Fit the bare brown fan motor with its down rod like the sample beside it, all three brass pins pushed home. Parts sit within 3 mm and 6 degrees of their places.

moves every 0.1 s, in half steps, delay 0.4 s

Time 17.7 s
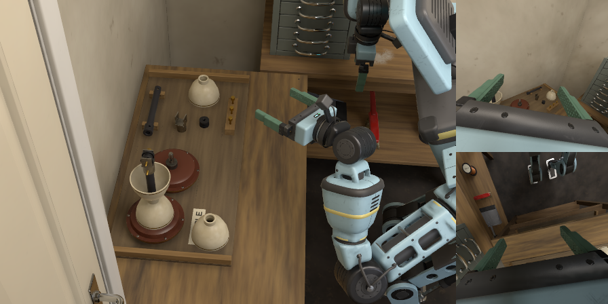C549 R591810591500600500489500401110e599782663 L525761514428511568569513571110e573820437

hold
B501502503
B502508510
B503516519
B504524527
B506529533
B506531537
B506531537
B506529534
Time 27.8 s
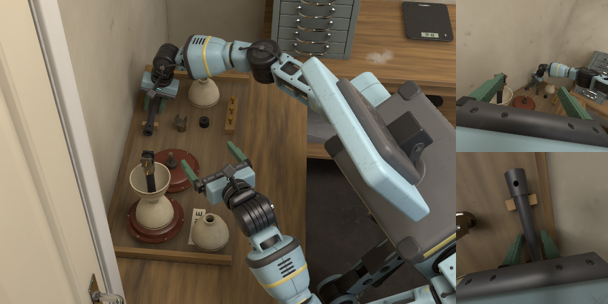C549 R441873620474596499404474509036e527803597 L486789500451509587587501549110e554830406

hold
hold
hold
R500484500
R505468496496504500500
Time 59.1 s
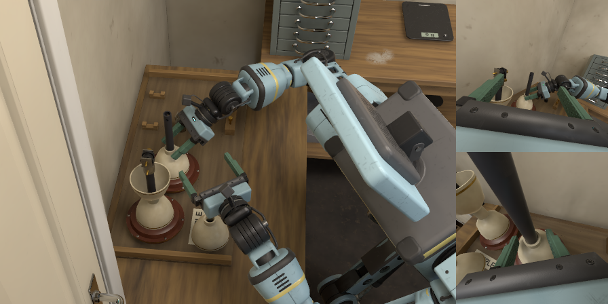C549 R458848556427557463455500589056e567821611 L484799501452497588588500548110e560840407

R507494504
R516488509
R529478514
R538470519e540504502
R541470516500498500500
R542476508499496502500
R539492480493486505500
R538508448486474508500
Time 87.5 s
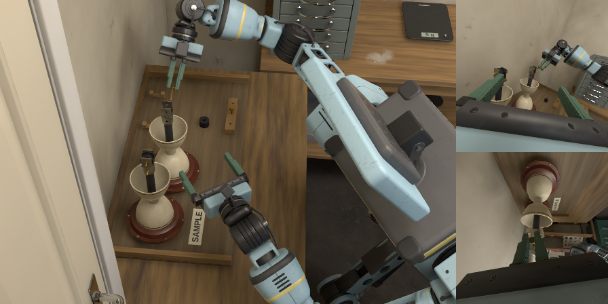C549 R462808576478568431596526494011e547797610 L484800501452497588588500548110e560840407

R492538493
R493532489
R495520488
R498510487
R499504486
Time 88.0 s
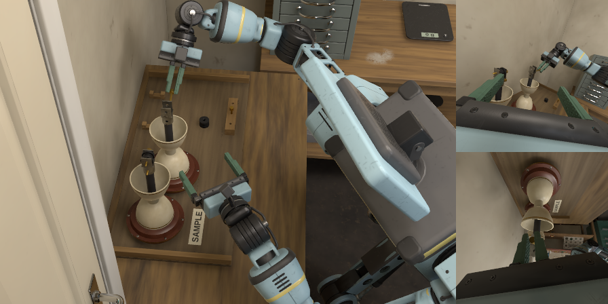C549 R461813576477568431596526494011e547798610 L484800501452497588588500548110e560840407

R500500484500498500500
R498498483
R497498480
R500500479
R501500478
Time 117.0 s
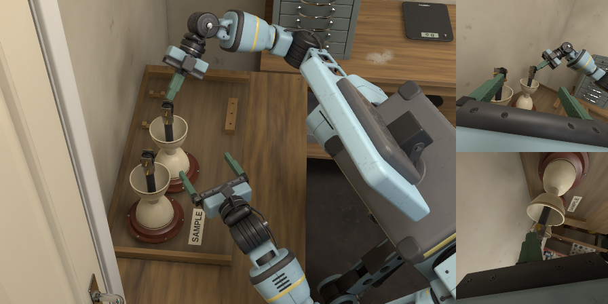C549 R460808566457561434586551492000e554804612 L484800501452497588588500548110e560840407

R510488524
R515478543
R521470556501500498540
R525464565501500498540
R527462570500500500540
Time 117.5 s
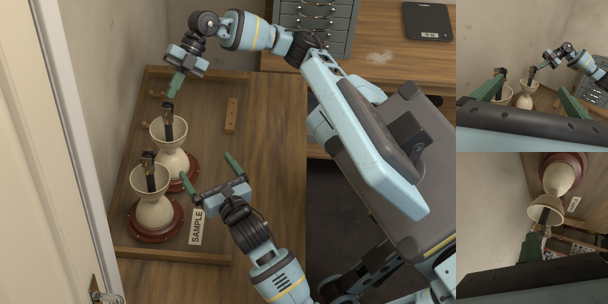C549 R460808567458562434586551492000e554804612 L484800501452497588588500548110e560840407

R525464569500500500540
R522468563500500500534
R517476544
R512484527
R505492512
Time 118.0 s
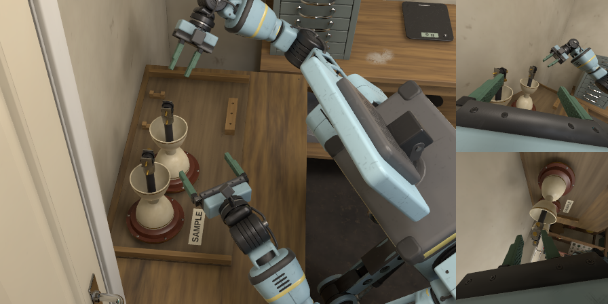C549 R466800583458562434586550492036e556805612 L484800501452497588588500548110e560840407

R500498504
hold
R500500500
hold
hold
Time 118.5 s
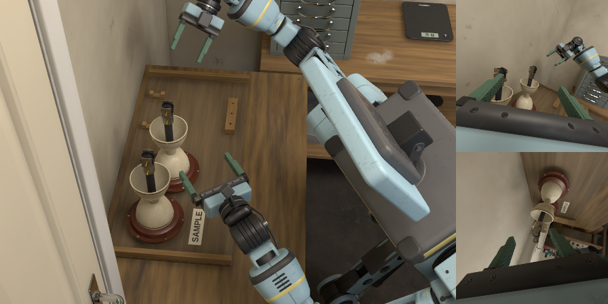C549 R470794593458562433586550492070e555804612 L484800501452497588588500548110e560840407

hold
hold
hold
hold
hold
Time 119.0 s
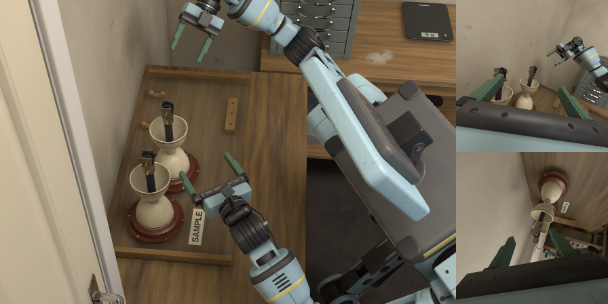C549 R470794593458562434586550492070e555804612 L484800501452497588588500548110e560840407

hold
hold
hold
hold
hold
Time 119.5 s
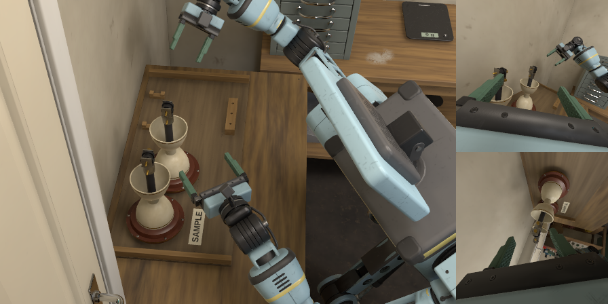C549 R470794593458562434586550492070e555804612 L484800501452497588588500548110e560840407

done
